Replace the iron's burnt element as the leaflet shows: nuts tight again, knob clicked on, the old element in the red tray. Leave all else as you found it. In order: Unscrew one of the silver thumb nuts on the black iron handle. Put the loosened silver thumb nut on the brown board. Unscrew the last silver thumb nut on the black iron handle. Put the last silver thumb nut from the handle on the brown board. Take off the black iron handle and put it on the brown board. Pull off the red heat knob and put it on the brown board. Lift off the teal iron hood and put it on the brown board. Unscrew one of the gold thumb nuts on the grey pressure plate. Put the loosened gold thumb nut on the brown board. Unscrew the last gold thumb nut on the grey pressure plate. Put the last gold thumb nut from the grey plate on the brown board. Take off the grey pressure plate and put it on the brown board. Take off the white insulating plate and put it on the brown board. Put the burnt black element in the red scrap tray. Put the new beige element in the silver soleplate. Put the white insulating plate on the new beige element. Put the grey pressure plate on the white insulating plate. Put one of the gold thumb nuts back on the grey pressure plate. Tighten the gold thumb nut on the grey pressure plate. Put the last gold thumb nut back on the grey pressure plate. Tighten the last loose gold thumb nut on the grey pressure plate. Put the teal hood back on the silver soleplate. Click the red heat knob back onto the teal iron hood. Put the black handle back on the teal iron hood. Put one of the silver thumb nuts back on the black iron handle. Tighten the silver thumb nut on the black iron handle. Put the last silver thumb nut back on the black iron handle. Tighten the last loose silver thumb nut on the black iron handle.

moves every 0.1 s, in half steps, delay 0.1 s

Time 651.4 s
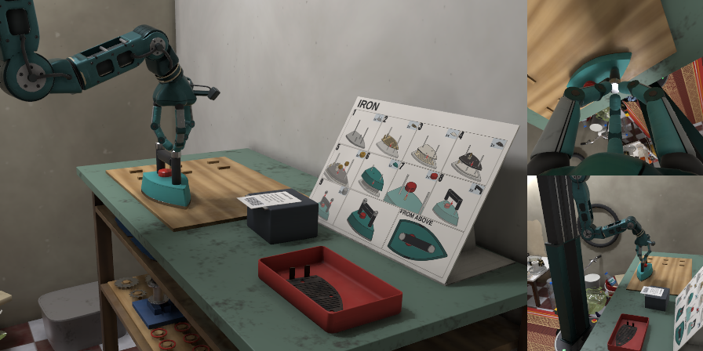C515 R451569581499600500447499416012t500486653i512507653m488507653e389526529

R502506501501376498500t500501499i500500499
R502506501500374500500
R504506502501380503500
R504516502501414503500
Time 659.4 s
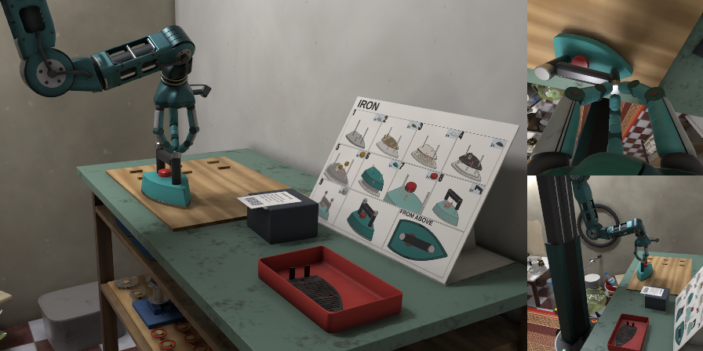C515 R451571581500600500512500401011t500487652i512507652m488507652e397525532

R498516499500614500500
R500506500501580498500
R500496500501534498500
R500496500498468499500i498499500
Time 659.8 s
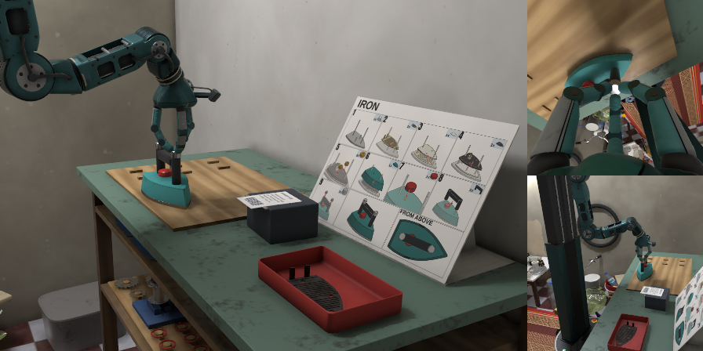C515 R451570581499600500441500419012t500486652i513507652m488507653e389526529

R500502500498414499500i499499500
R502504501500384500500
R502504501502376501500
R504504502502374501500
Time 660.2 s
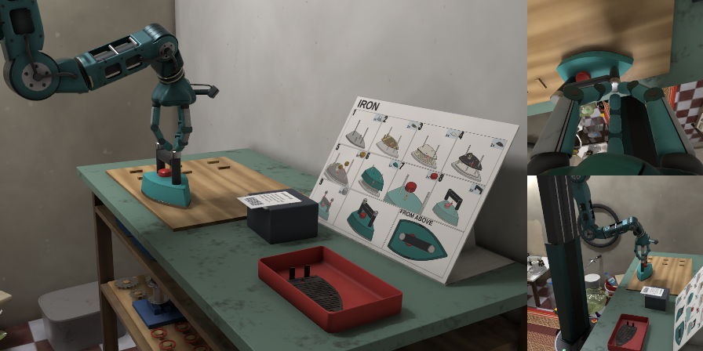C515 R451569581500600499484499401011t500486652i511507652m488507653e393526531

R504508502502380501500
R502516501502414501500
R500526500
R501522498499532502500
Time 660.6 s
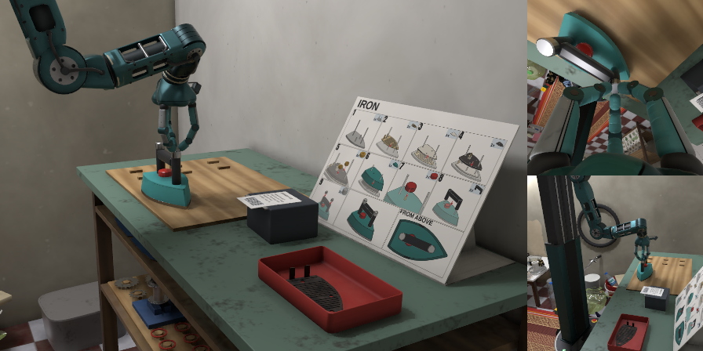C515 R451570581500600500559500419011t500486652i511507652m488507653e404524536

R501522498497590501500i501500500
R500522500497620501500t500501500
R500520500498628499500m499501501
R500520500500626500500i501500501
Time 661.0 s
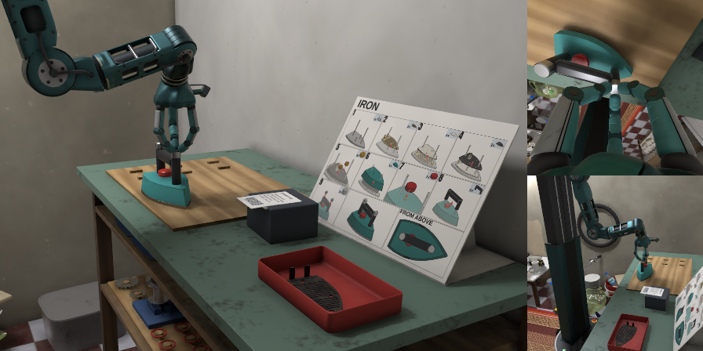C515 R451570581500600499517500401011t500486652i512507652m489506652e398525533

R500518500501620498500
R500508500501588498500
R500498500501546498500m499501502
R500498500500480500500
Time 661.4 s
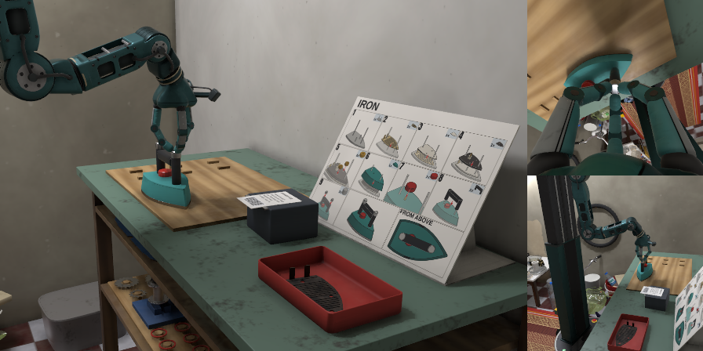C515 R451570581500600500442499418011t500486653i512507652m489507652e389526529

R500500500500422500500
R501504498501388498500m501500499
R503504499503376499500
R504504502502374501500
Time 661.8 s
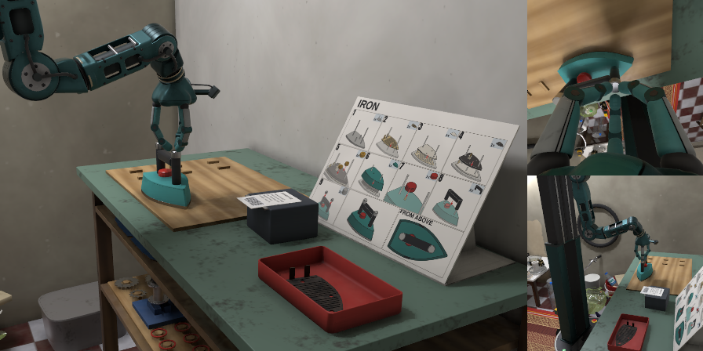C515 R451569581500600499479499402012t500486652i513507653m487507653e392526530

R504506502500376500500
R502514501500406500500
R502524501499446502500
R500524500499478502500
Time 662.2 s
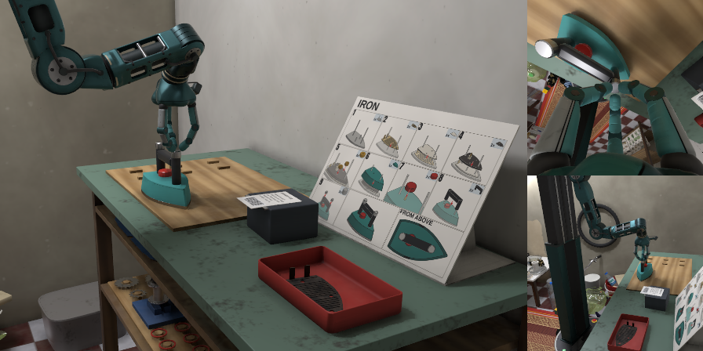C515 R451570581501600500557500418011t500486652i513507653m488507652e403524536

Ri499500500
Rt500499501m500500501
hold
R500518500499504502500
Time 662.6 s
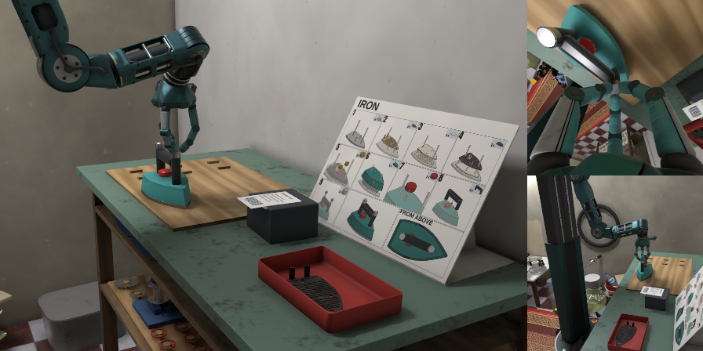C515 R451571581500600501566500425011t500487652i513507653m488507652e405523537

R500518500498540499500
R501518498498588499500m500500501
R498518499497620501500
R498520499499628502500i499499499
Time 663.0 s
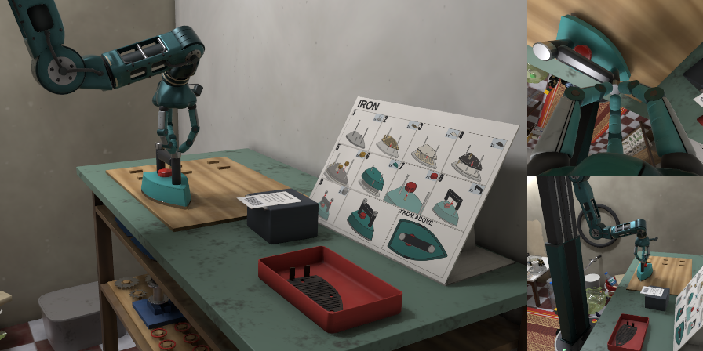C515 R451571581500600500542500409011t500486652i512507653m488507652e401524534

R498520499500628500500
R498518499498622499500
R500510500499594497500i498499500
R500498500501556498500m500500502
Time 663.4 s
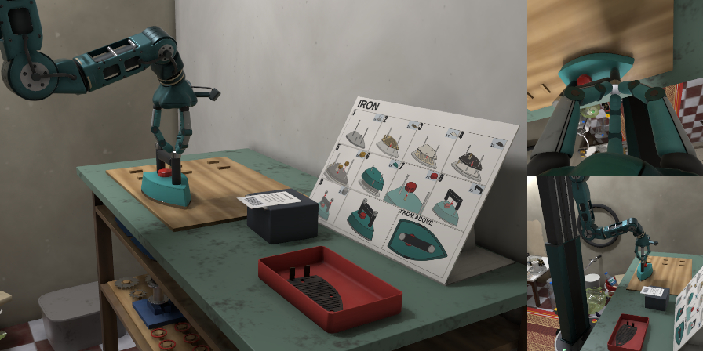C515 R451571581499600500457499410011t500486653i513507652m488507652e390526530

R500496500501494498500
R500500500500432500500m500500501
R501504498500392500500i501500500m500500499
R503504499500378500500
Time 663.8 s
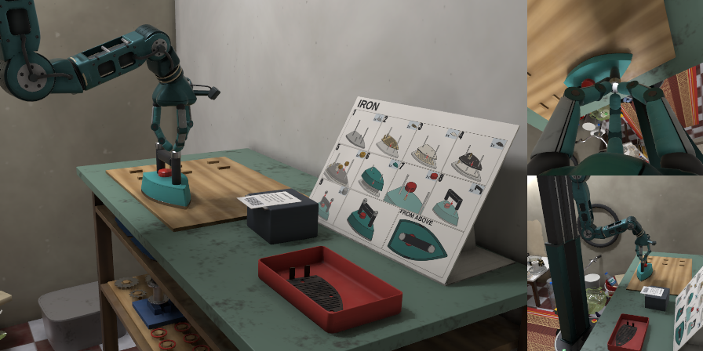C515 R451569581499600499456499410011t500486653i511506652m488507654e390526529

R504504502501376498500
R504506502502376501500
R502514501501400503500
R502524501501438503500
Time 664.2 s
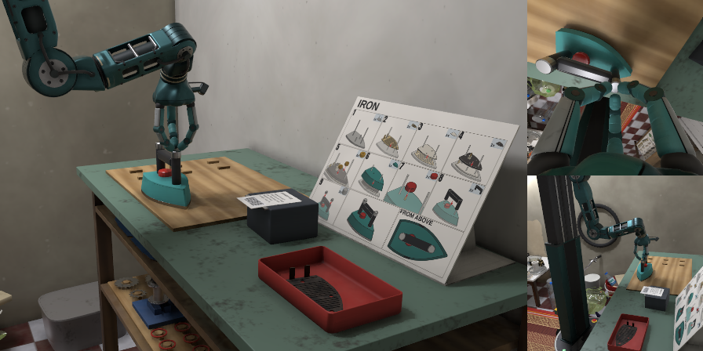C515 R451569581501600500541499409011t500486653i512507652m488507653e401524534

R500524500500502500500
R498520499498570499500
R498520499497614501500
R498520499499626502500t500501499
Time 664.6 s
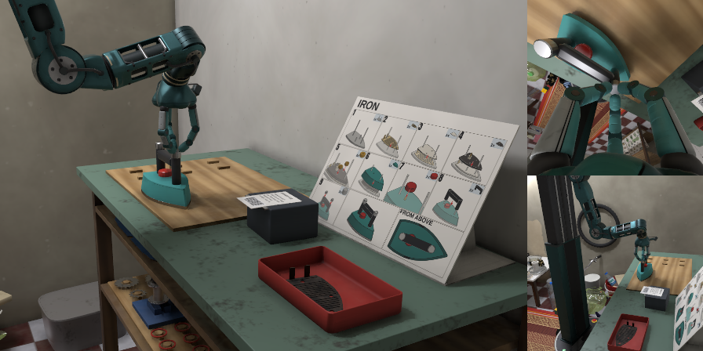C515 R451571581501600501546500411011t500486653i511507652m488507652e402524535

R499520497499628502500
R498520499500626500500i501500501m501500500
R498512499500602500500
R498500499501566498500i501501502
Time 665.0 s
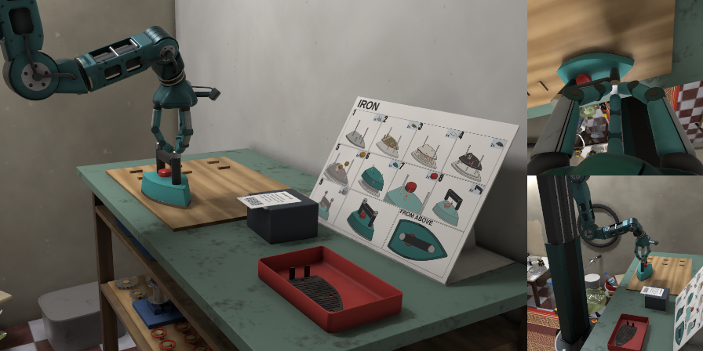C515 R451571581500600500460500408011t500486652i512507652m488507652e391526530

R500496500501508498500t500501500
R502498501500446500500
R502502501500402500500i499500499
R503504499500382500500
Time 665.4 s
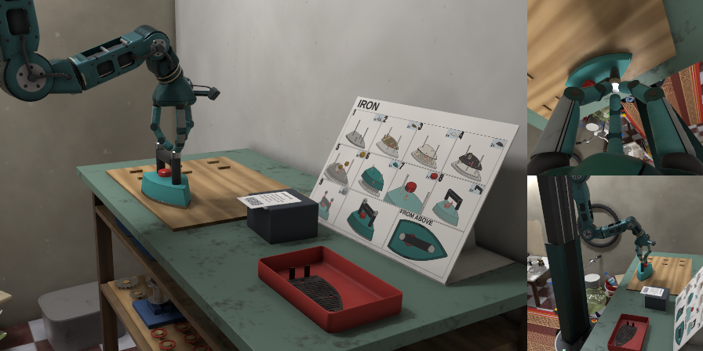C515 R451569581499600500451499413011t500486652i513507654m488507652e390526529

R503506499501376498500
R504506502502374501500
R501510503502390501500
R502520501500426500500
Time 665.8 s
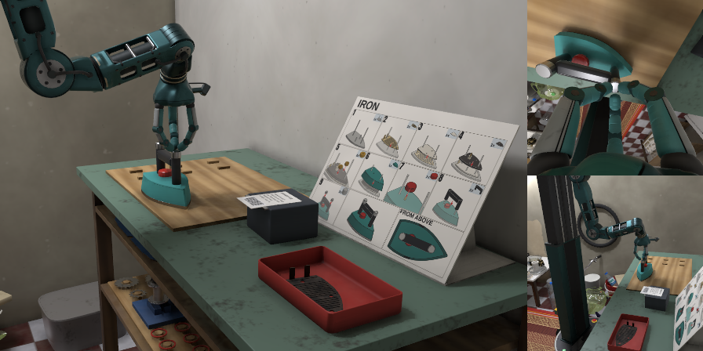C515 R451570581501600500535500406011t500486652i512507652m488507652e400525534

R500526500499482502500
R500522500499550502500
R500520500499602502500m500500501
R500520500497626501500
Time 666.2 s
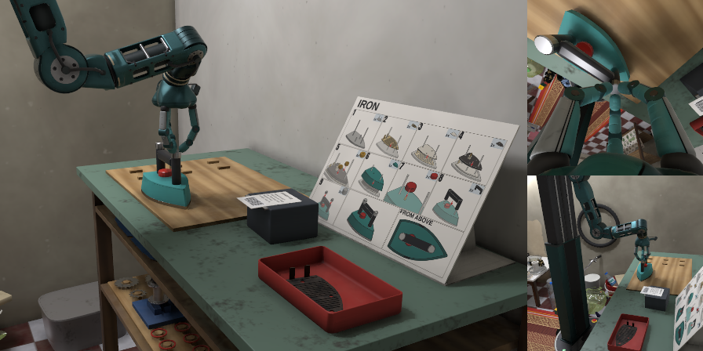C515 R451571581500600500551500414011t500487652i512507652m488507652e403524535

R500520500498628499500
R498520499498626499500
R498516499501612498500t500499501m499500502
R500506500501576498500
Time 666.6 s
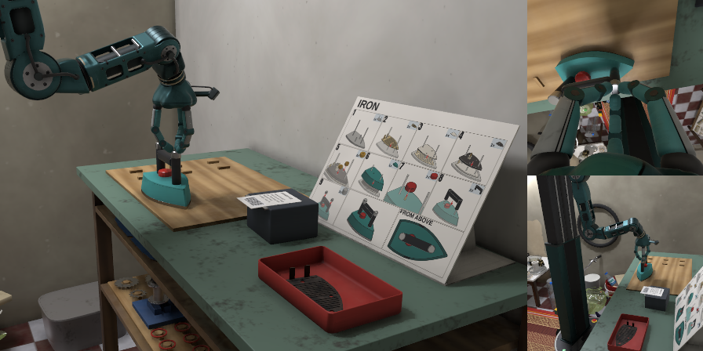C515 R451571581499600499466499406011t500486652i512507652m489507652e391526530

R502498501501528498500
R502498501500464500500
R501502498500414500500m500500499
R501504498501386498500t500501499
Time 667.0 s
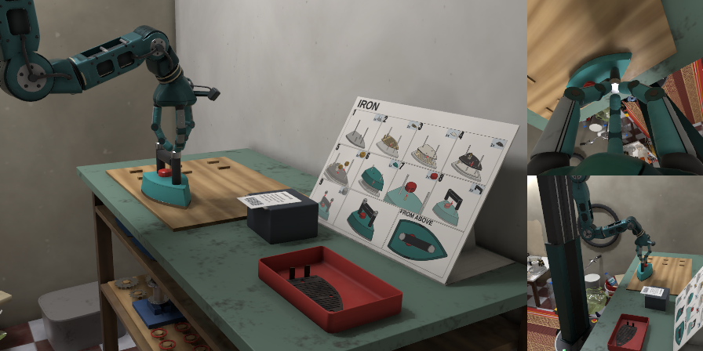C515 R451570581499600499447499415012t500485653i512507652m488507654e389526529

R502504501503378499500
R504504502502374501500
R504508502500380500500
R502518501500414500500
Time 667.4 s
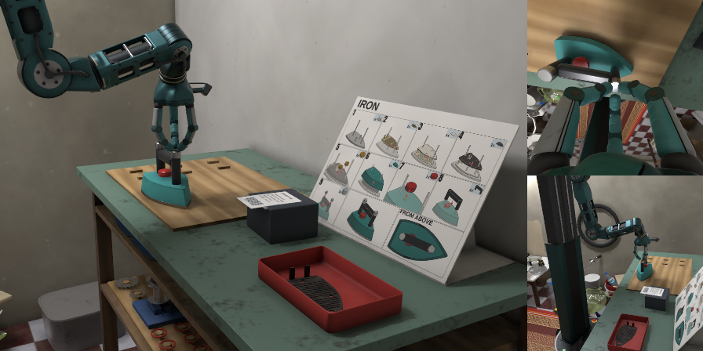C515 R451569581500600500528500404011t500486652i512507652m488507652e399525533

R499526502
R500522500499532502500
R501518498499590502500t500499501
R499518497499620502500
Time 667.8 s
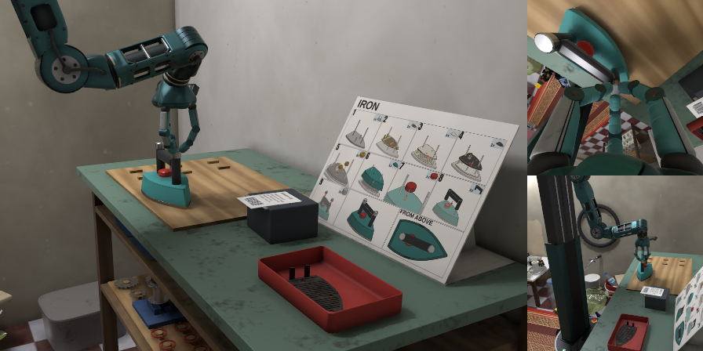C515 R451571581501600500555500416011t500487652i512507652m488507652e403524536

R498518499497628501500m500500501
R498518499498626499500t500499501
R498518499500620500500i499499500
R498508499501588498500m500500501
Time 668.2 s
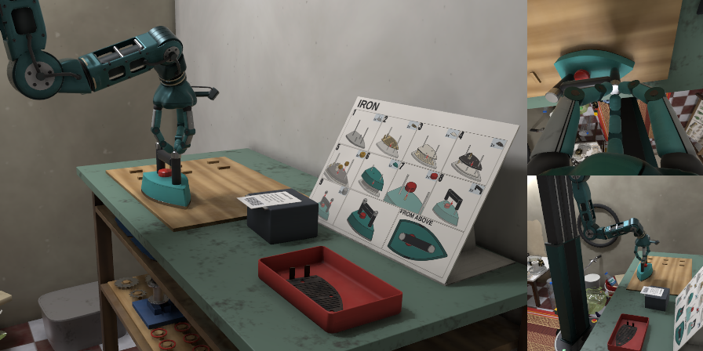C515 R451571581500600499473499404011t500487652i513507652m488507652e392526530

R500498500501546498500
R500498500500482500500m500500501
R500500500500426500500
R503504499501392498500
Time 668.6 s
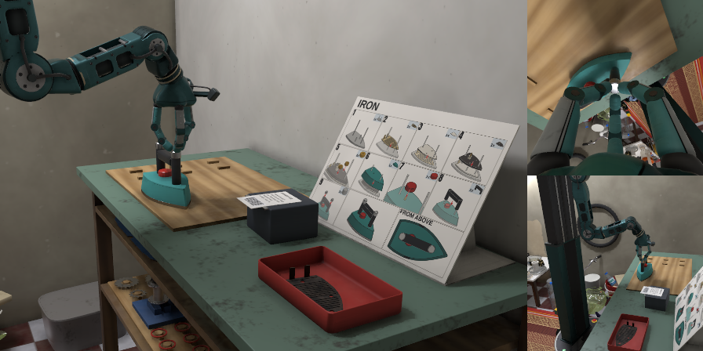C515 R451570581499600500444499417011t500486653i512507652m488507653e389526529

R503504499501382498500m500500499
R502504501501412498500t500501499
R503504503502458501500
hold
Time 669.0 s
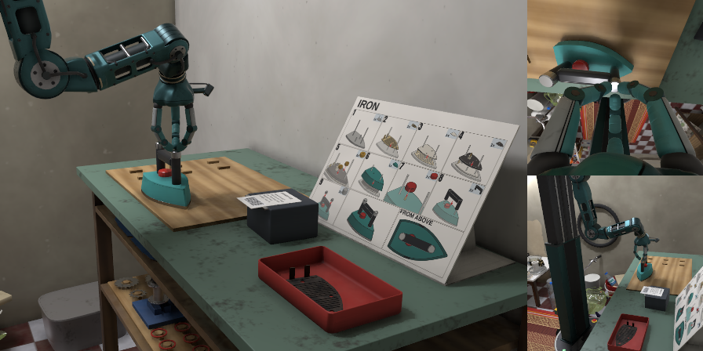C515 R451569581501600500513500401011t500486653i511507652m488507652e396525532

hold
R499506497498450499500
R501508498498406499500
R502518501500416500500
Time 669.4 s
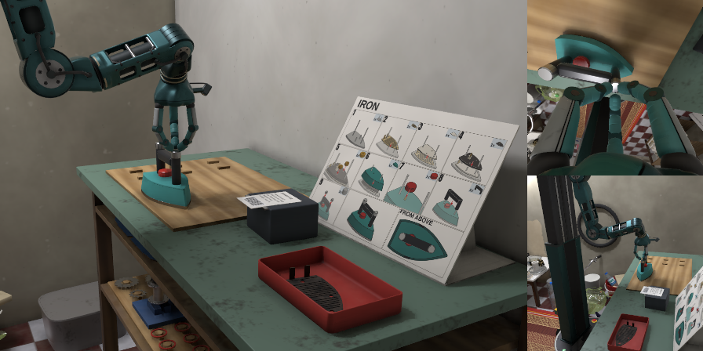C515 R451569581500600500529500404010t500487652i511507652m488507652e399525533

R502528501
R500524500499532502500
R498520499499590502500t500499501i501501501
R498520499499620502500
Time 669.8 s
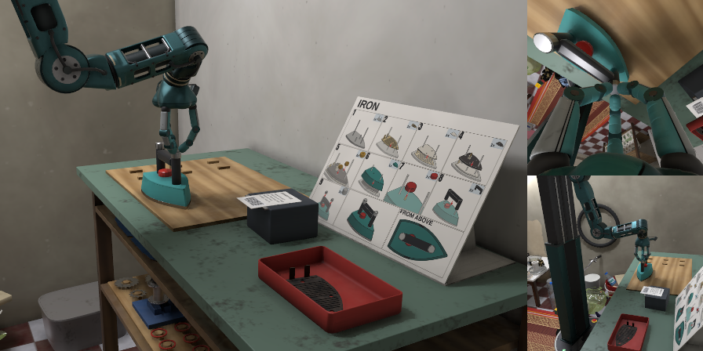C515 R452571581501600500555500416010t500487652i511506652m488507652e403524536

R498520499499626502500
R498520499500626500500i501501501m500500501
R498518499500620500500
R498508499500588500500
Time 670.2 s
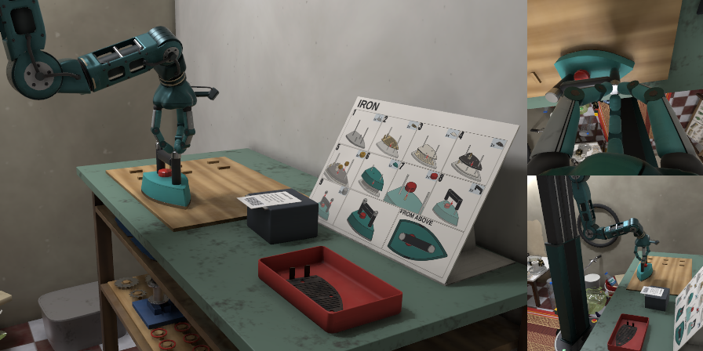C515 R451571581500600500473500404010t500487652i511507652m488507652e392526530

R500498500500546500500t500499501i502501502
R500498500498482499500
R500500500500426500500
R500504500500392500500i499499499
